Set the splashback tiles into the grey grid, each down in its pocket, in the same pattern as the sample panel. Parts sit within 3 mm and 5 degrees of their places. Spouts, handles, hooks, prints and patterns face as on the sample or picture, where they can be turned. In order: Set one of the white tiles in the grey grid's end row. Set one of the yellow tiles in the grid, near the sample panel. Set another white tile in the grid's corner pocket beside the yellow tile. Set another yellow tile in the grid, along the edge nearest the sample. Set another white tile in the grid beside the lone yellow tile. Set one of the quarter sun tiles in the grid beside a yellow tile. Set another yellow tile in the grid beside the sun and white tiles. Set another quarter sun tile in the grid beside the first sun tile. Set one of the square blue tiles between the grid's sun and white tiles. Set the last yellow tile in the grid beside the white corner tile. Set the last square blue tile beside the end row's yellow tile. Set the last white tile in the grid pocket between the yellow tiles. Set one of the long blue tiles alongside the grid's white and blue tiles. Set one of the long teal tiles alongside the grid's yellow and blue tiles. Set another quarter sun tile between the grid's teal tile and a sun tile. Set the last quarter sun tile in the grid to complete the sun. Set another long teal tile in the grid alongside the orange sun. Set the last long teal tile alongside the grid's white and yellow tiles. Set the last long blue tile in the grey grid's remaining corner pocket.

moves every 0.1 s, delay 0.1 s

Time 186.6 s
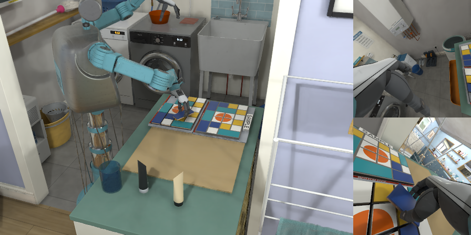C531 R508745685505599491552490415049t516513625i521577625m504577625e479675642 L491639783500600500410500457096t515512623i521394624m504394625e420633805

R480500566498478499500e501506549
R480500566499478499500e498504550
R480500566499478499500e495503550
R481499564499479498500e492502549
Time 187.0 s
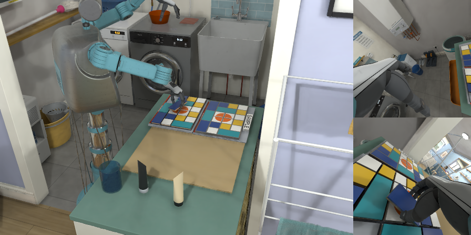C531 R501746713509599490576487436049t516513625i521577625m504577625e481678663 L491639783500600500410500457096t515512623i521394624m504394625e420633805

R482499559499479498500e490500543
R484500551499480498500e490499535
R489500537500484499500e492499525
R493501524500489499500e495499515
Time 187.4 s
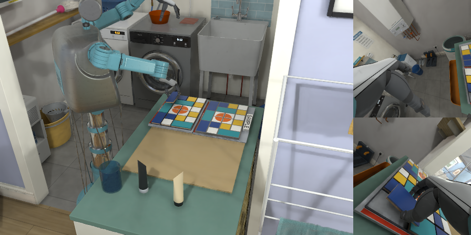C531 R494746736514599491591483461049t516513625i521576625m504577625e477678682 L491639783500600500410500457096t515512623i521394624m504394625e420633805

R497503512500494500500
R499505504
R499505500501500500500
R499504499
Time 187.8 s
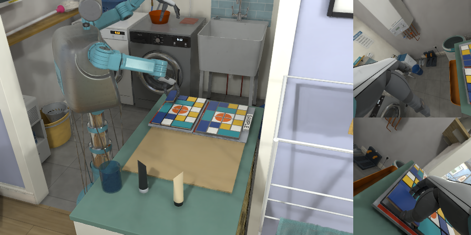C531 R493747741515599492593483468049t516513625i521576625m504577625e475678686 L491639783500600500410500457096t515512623i521394624m504394625e420633805

R500502499
Rt500517497
hold
hold
R502500500493500504500
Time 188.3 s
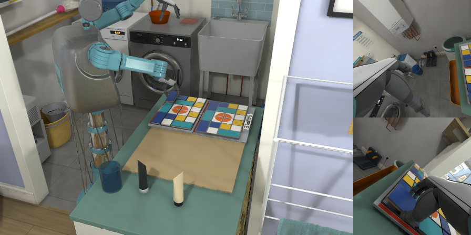C531 R493748741515599493593483468049t515513624i521576625m504577625e475679686 L491639783500600500410500457096t515512623i521394624m504394625e420633805

R503500500488501507500
R503502500491501505500
R501505500
R500506500
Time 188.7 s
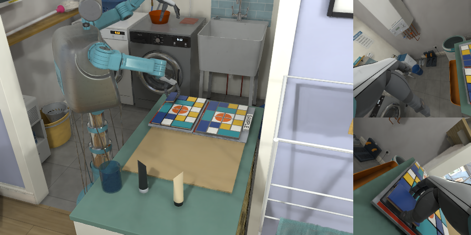C531 R494748740509598483594486469049t515513624i521576625m504577625e474679689 L491639783500600500410500457096t515512623i521394624m504394625e420633805

R499506501
R498504502
R498503502502500499500
hold
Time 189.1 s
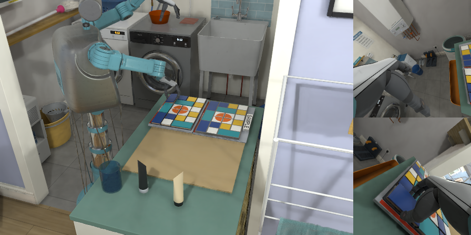C531 R494751741509598482594486469049t515513624i521576625m504577625e473680690 L491639783500600500410500457096t515512623i521394624m504394625e420633805

R499500500
hold
hold
hold
hold
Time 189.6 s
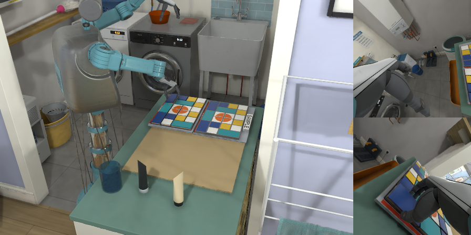C531 R494751741510598483594485468048t515513624i521577625m504577625e473681690 L491639783500600500410500457096t515512623i521394624m504394625e420633805

R500500500t500509499i500495499m500496499
R500500500500500501500t500499500i500499500m500499500
Ri500501500m500501500
R500499500500500501500t500499500i500502500m500502500
R500498500501500501500t500498500i500502500m500502500
R500496500t500497500i500503500m500503500
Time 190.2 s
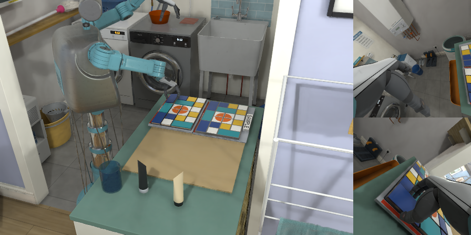C531 R494752741508598483594487468052t515511624i521578625m504579626e473680690 L491639783500600500410500457096t515512623i521394624m504394625e420633805

R501491500t500495500i500507500m500507500
R501487500t500497500
R500490499i500504500
R500496499
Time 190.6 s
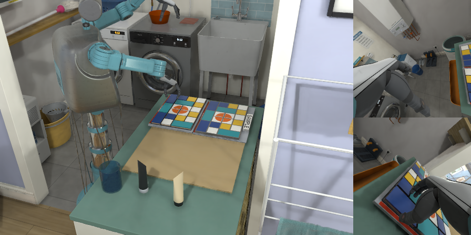C531 R494748741508598484594487468062t515508624i521585625m504585626e474679689 L491639783500600500410500457096t515512623i521394624m504394625e420633805

hold
hold
hold
R497492494501500501500t500495500i500505500m501505500e506492494
R494484487502500501500t500490500i500511500m501511500
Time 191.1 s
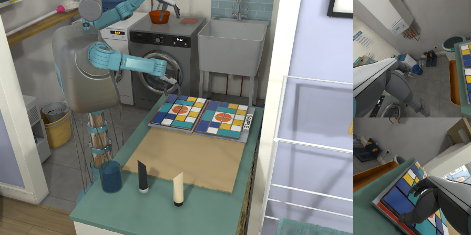C531 R494747741508598484594487468064t515507624i521586625m504586626e474678688 L491639783500600500410500457096t515512623i521394624m504394625e420633805

R490481477503500502500t500485500i500515500m500515500
R487483469504500502500t500485499i500512500m500515500e515487468
R484481463504500502500i500507499e516475468
R482479459504500503500i500504499e515468467
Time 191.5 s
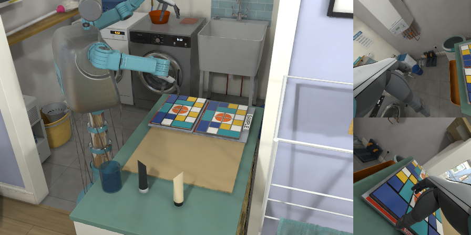C531 R490740733506599489594491468094t515492624i522602625m504601626e479673679 L491639783500600500410500457096t515512623i521394624m504394625e420633805

R481477457504500503500e513465465
R481476457504500503500e508472465
R482476461503500503500
R485476466503501503500
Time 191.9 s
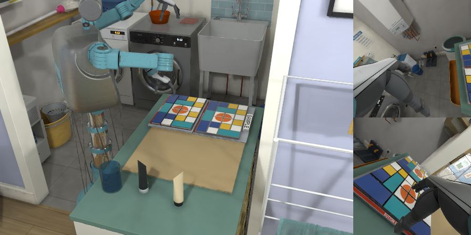C531 R483732718504600495595495468096t515488623i522605624m504606626e484661664 L491639783500600500410500457096t515512623i521394624m504394625e420633805

R489476475503501502500e501480474
R493478484e501474485
R497486492500500501500
hold
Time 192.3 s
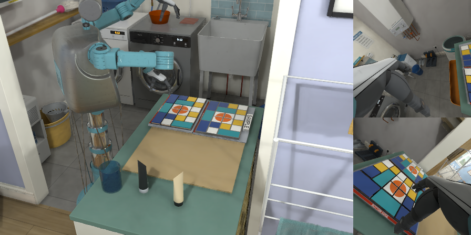C531 R476721705501600500595499468096t515488623i522606624m504606626e485653653 L491639783500600500410500457096t515512623i521394624m504394625e420633805

R500500500
R500500501500500500500
hold
R500500500
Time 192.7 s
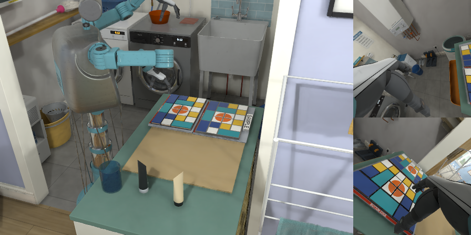C531 R476720705500600500595500468096t515488623i522606624m504606626e485651652 L491639783500600500410500457096t515512623i521394624m504394625e420633805

hold
hold
hold
hold
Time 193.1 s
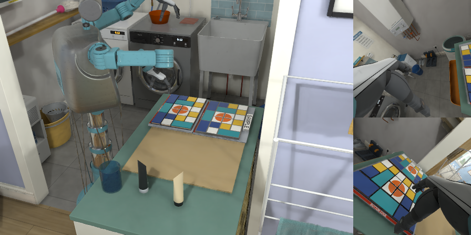C531 R476720705500600500595500468096t515488623i522606624m504606626e485651652 L491638783500600500410500457096t515512623i521394624m504394625e420633805

hold
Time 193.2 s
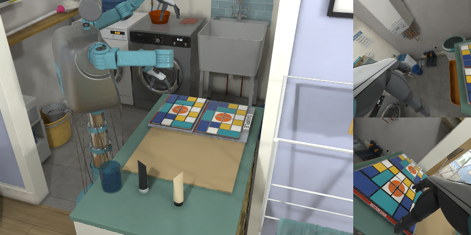C531 R476720705500600500595500468096t515488623i522606624m504606626e485651652 L491639783500600500410500457096t515512623i521394624m504394625e420633805

hold
hold
hold
hold
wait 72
done
